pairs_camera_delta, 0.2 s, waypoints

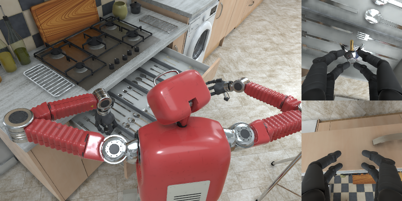R 333 -71 1338, -63 5 77, -64 51 -57, 51, tips 18 -33 147, 18 33 146, -18 33 146, -18 -33 146. L -234 154 1145, -6 69 72, 93 31 -22, 30, tips 19 21 147, 18 -24 146, -18 -12 147, -18 12 146. Camera 1021, 5 -68 -73

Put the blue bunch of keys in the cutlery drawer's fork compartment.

R: position x=-1 y=+18 z=+22 rotation rx=+3.1 ry=-3.1 rz=-0.3 grip=+1 thumb thumb_x=+0 thumb_y=+0 thumb_z=+0 index index_x=+0 index_y=+0 index_z=+0 middle middle_x=+0 middle_y=+0 middle_z=+0 ring ring_x=+0 ring_y=+0 ring_z=+0 | L: position x=-1 y=+19 z=+21 rotation rx=+0.3 ry=+0.1 rz=+0.0 grip=-15 thumb thumb_x=+0 thumb_y=-8 thumb_z=-2 index index_x=+0 index_y=+9 index_z=-2 middle middle_x=+0 middle_y=+10 middle_z=-4 ring ring_x=+0 ring_y=-9 ring_z=-4
